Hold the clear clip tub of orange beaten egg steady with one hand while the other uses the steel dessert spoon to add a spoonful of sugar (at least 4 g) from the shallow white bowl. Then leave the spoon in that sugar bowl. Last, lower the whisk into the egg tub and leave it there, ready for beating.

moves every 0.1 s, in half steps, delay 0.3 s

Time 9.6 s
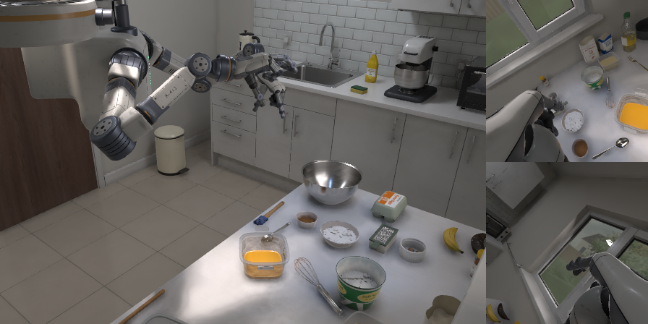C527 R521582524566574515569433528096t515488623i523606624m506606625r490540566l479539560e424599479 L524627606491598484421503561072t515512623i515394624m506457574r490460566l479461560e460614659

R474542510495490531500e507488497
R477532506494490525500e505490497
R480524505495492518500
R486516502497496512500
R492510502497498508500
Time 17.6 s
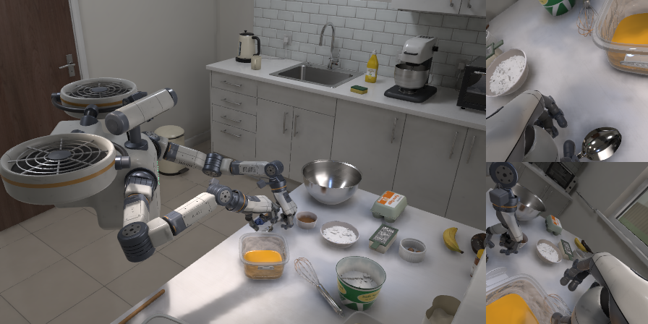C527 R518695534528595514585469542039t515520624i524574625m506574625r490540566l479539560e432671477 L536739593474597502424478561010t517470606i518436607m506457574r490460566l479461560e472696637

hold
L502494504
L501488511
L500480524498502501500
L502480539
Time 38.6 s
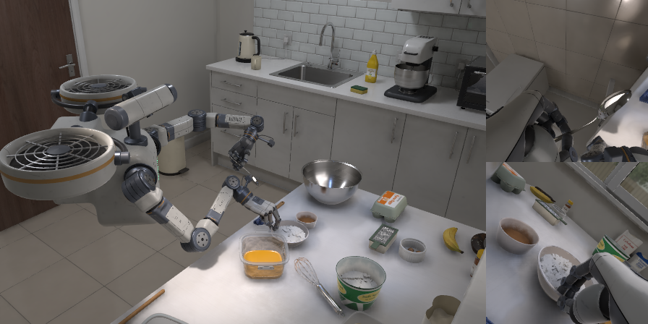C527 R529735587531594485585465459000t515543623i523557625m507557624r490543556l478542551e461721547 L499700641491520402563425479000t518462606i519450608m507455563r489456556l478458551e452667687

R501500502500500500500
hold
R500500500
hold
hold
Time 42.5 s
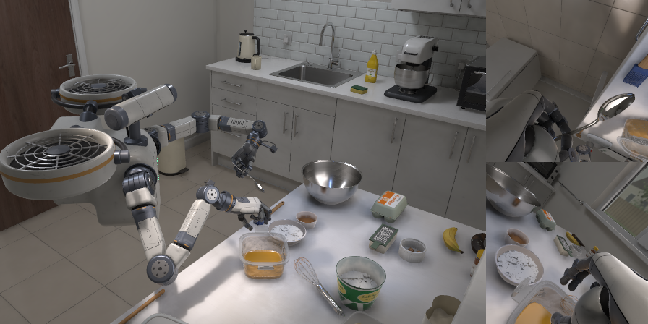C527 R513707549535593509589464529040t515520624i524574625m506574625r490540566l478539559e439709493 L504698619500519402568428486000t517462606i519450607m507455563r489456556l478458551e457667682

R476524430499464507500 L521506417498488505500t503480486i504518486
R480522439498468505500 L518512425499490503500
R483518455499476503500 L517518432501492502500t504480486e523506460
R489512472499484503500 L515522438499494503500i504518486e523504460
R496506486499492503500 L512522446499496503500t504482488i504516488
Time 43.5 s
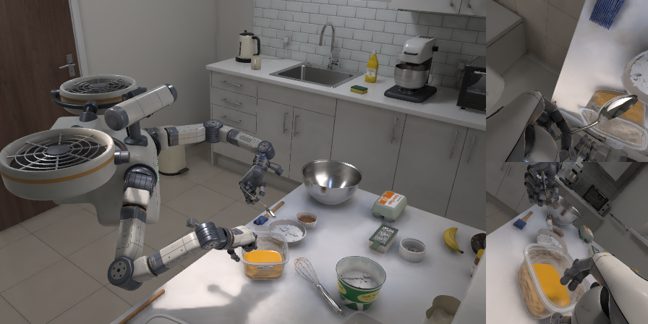C527 R502714522522595522566469568040t515520624i524574625m506574625r490540566l478539559e419706487 L514703578515519403575434499000t517461606i519450607m507455563r490457556l478458551e471670662

L500500500
Lm500500501
Rt500503500i500497500m500497500
R502516504t500504500i500496500m500496500 L501504502501500502500
R503536507500502500500t500504500i500496500 L501512502500500504500
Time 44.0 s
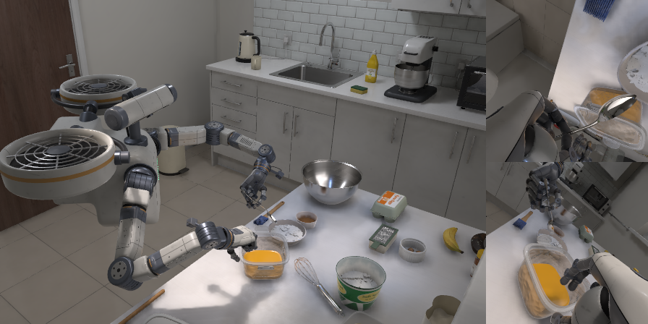C527 R502714522522595522567469568040t515520624i524574625m506574625r490540566l478539559e419706487 L515705575516519403575434500000t517462606i519450608m507455561r490456555l478458550e472671660

R504546509t500504500i500496500m500496500 L502524504499502507500
R503544507500504500500i500496500m500496500 L503532505498502510500
R503534505t500503500i500496500m500496500 L504536505496502511500
R502520504t500503500i500496500m500496500 L508536503497502508500
R501510502t500503500i500496500m500496500 L514534502
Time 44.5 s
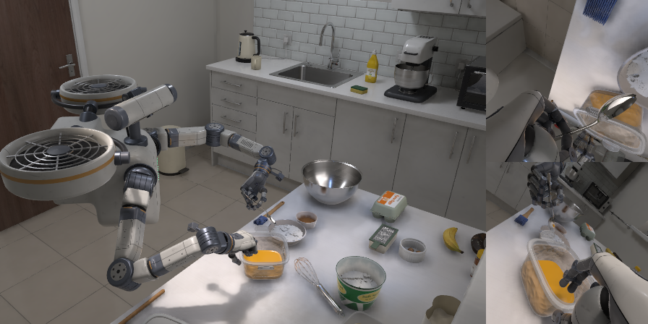C527 R502721523522595522567469567031t515524624i524570625m506569625r490540566l478539559e417709489 L515707576515519403577436500000t517462606i519450608m507455562r490456555l478458550e472672659

Rt500503500i500496500m500496500 L519528502
Rt500504500i500496500m500496500 L522524501500500496500t502490494i502509494r500501501l500500501
Rt500504500i500496500m500496500 L524524500500500491500
Rt500504500i499501500m500496500 L520524500502500486500
Rt500504500m500496500 L515524500502500481500l501500500
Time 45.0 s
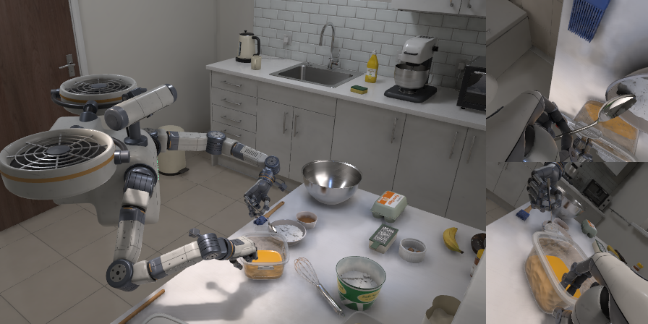C527 R503726524522595522568469566020t515528624i524564625m506563625r490540566l478539559e416711490 L518717577513518402581441500000t517462606i519450608m507455562r490456555l478458550e473679652

Rt500504500m500501500 L509524500501500478500
Rt500504500i500501500m500501500 L505524502499500474500
Rt500504500 L503522501501500473500
Rt499504500 L503520501501500473500
Rt500501500i500499500m500499500 L500522500501500473500
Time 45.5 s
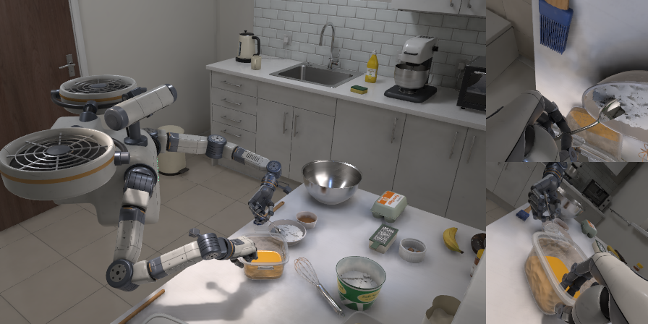C527 R503726524522595522568469566012t515534624i523564625m506559625r490540566l478539559e416711490 L523723577515517403571430499000t517462606i519450607m507455562r490457556l478458551e474681650

Rt500507497i500496499m500496498r500500499l501500499 L501522502501500473500
Rt501508497m500495498r500500497l501500497 L503516501501500478500
L507508501500500487500
Rt500508497i499496499m499495498r500500497l501500497 L512498501501498497500
Rt501510497i499495499m499494498r500500497l501500497 L515490500500500504500
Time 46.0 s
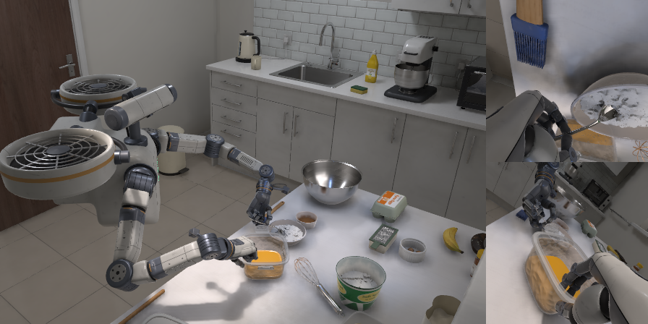C527 R503726524522595522568469566009t515537624i523563625m506560625r490540566l479539559e416711490 L523729577519513403551414499000t517462606i519450607m507455562r490457556l478458551e471684657

Rt501511496i499494498 L515484500501500506500
Rr500500497l500500498 L513484500
Rl500500498 L511488499499500494500t502489494i502510494
Rm500494497r500501497l500501498 L506492499499500483500t502490495i502509495
L500496500501500478500
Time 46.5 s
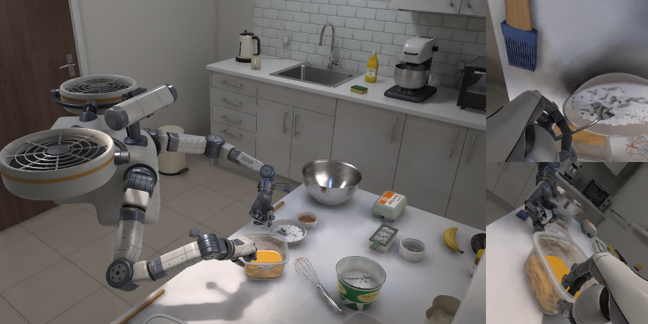C527 R503726524522595522568469566006t515539623i523561625m506559625r491540561l480539555e416711490 L526728577519512403549413498000t517462606i519450607m507455562r490457556l478458551e471683656

L496500502501500473500
Rr499501499l500501499 L494500501502500471500
L489500501502500471500
L488500499501500473500
Rt500510497r500501499l500501499 L488502499501500473500
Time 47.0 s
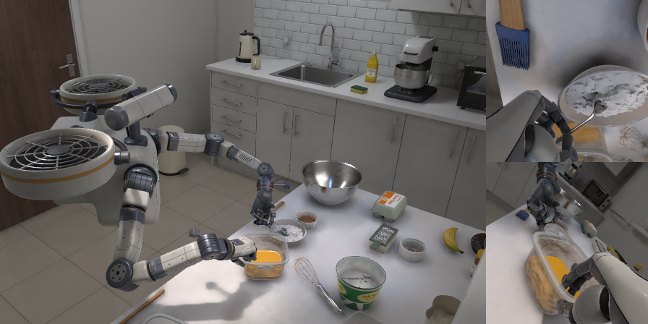C527 R503726524522595522568469566006t516539623i523561624m506558624r491541557l479540552e416711490 L527726577521509403535406498000t518462606i519450608m507455562r490457556l478458551e470683659

L489502501500500471500
L489504501500500471500
L488502499501500473500
L488500499501500473500
L489496501501500478500
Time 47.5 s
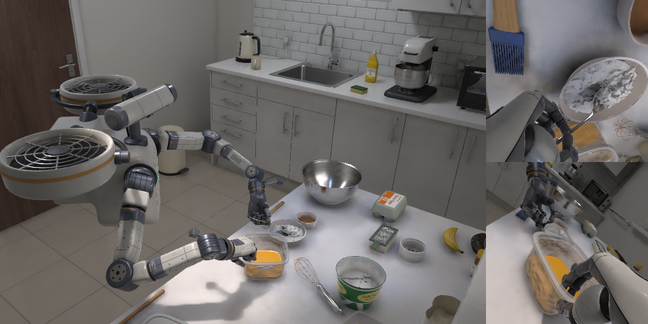C527 R503726524522595522568469566006t515539624i523561624m506558624r490542556l478542551e416711490 L525726577523504403509400498000t519462606i519450608m507455562r490457556l478458551e466683667

L491496500502500486500
L496496500501500493500
hold
Lt500489494i502510493
Lt500490494
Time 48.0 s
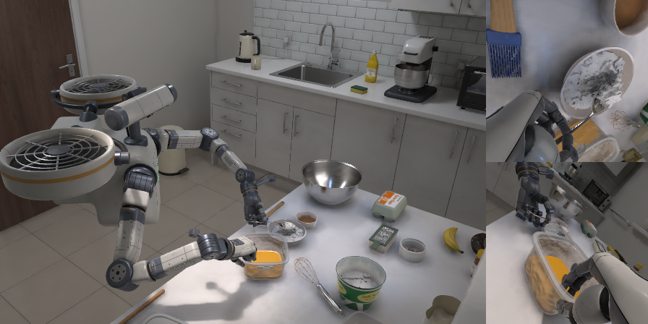C527 R503726524522595522568469566006t515539624i523561624m506558624r490542556l478542551e416711490 L522725577524500403487401497000t519462606i519450608m507455562r490457556l478458551e464682671

hold
Li502509494
hold
hold
Lt501488493i502511492
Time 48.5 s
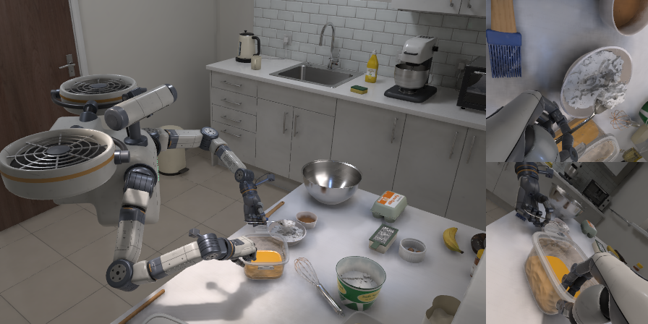C527 R503726524522595522568469566006t515539624i523561624m506558624r490542556l478542551e416711490 L522725577524500403487401497000t518462606i520450608m507455562r490457556l478458551e464682672

Lt501490495i502509494
hold
hold
hold
hold
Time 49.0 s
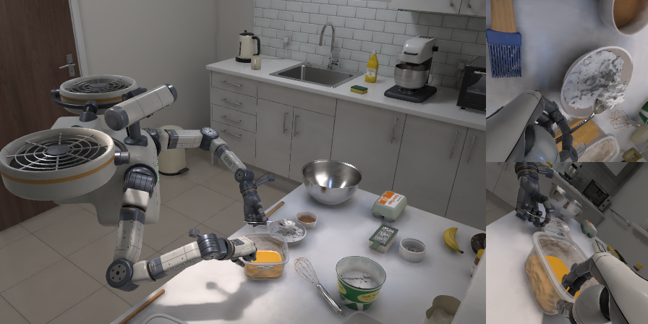C527 R503726524522595522568469566006t515539624i523561624m506558624r490542556l478542551e416711490 L522725577524500403487401497000t518462606i520450608m507455562r490457556l478458551e464682672

hold
hold
hold
hold
hold
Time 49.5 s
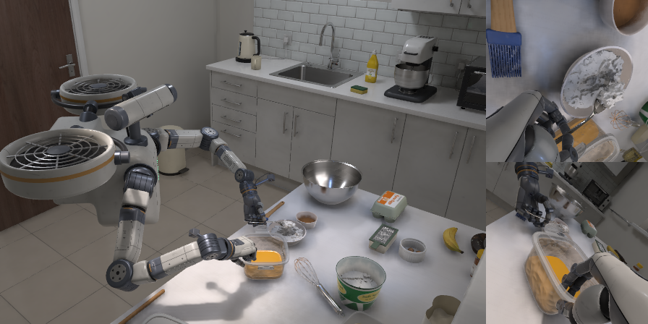C527 R503726524522595522568469566006t515539624i523561624m506558624r490542556l478542551e416711490 L522725577524500403487401497000t518462606i519450608m507455562r490457556l478458551e464682671

hold
hold
L501494502501502497500
L499488503501504493500
L499478503502506490500
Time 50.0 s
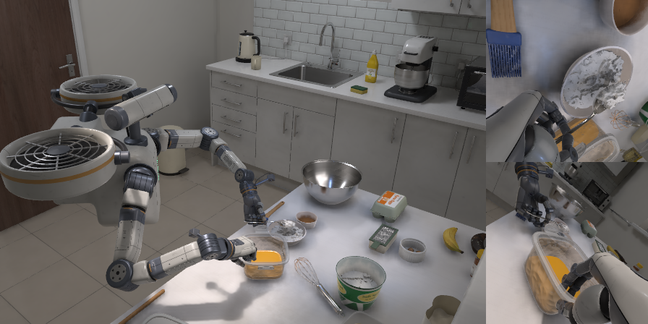C527 R503726524522595522568469566006t515539624i523561624m506558624r490542556l478542551e416711490 L522725577524500403487401497000t518462606i519450608m507455562r490457556l478458551e464682672

L500470504501508488500
L500458504502510486500e496480511
L495452503503514483500t500489494i502510493e496480511
L489448494502518486500t500490495i502509494e497484508
L483448483500520491500t501488493i503511492e501486502
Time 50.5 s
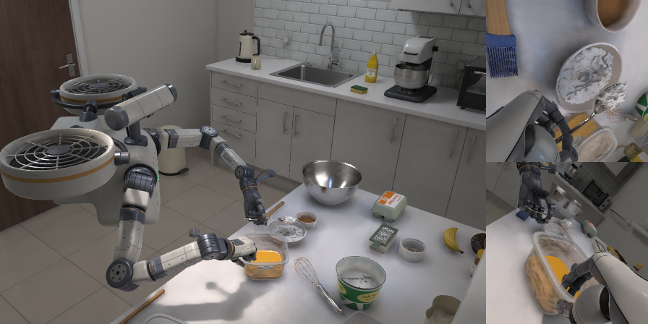C527 R503726524522595522568469566006t515539624i523561624m506558624r490542556l478542551e416711490 L521721577519499402480402497000t518462606i519450608m507455562r490457556l478458551e463681673

L475454470500518496500t501486492i503513491
L467464458501516497500t502484490i504515489
L463478449500510500500t502482488i504516487
L459486440500506500500t502481487i504518486
L454494435t502485490i504515489r500499499
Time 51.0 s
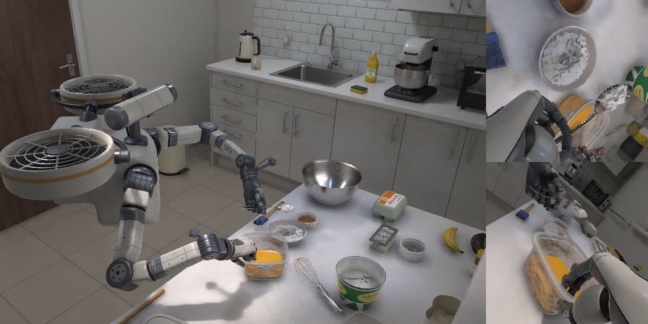C527 R503726524522595522568469566006t515539624i523561624m506558624r490542556l478542551e416711490 L517708574504500400470405499000t518462606i519450607m507455562r490457556l478458551e464675674

L454498435t501489494i503511493m500500499l500500499
L456500434499500503500t501491495i502509494
L459500435500500504500e523458445
Rt499511496m499495498r500501500 L463500444500498509500m500500501l500500501e518464450
L470500454500496515500t500490494i502510493
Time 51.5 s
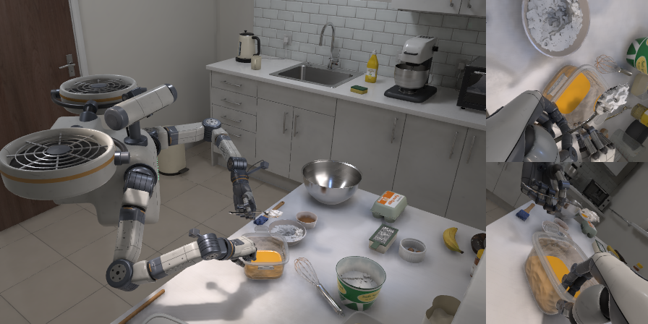C527 R503726524522595522568469566006t515539624i523561624m506558624r490542556l478542551e416711490 L505704558499500400469405501000t518461606i519450607m507455562r490456556l478458550e469669666

L480502467499494527500t500491495i502509494
L493500479498494534500l501500500
L499502489499494540500t501490494i502510493
L504500494499492545500t501488493i502512492
L509498496499492549500t501485491i503514490
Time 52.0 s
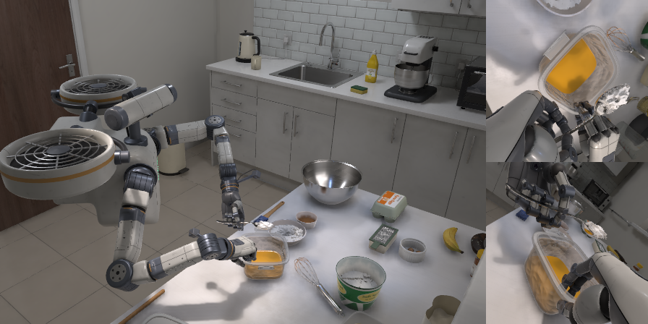C527 R503726524522595522568469566006t515539624i523561624m506558625r490543556l478542551e416711490 L496704544501499400482402501000t518462606i520450607m507455562r490456555l477458551e473663654

L514496496498492552500t502484490i504516489
L516494497497490554500t503482489i504517487
L518492496498490556500t503480487i504519485
L521492497497490554500
L522492496497490554500
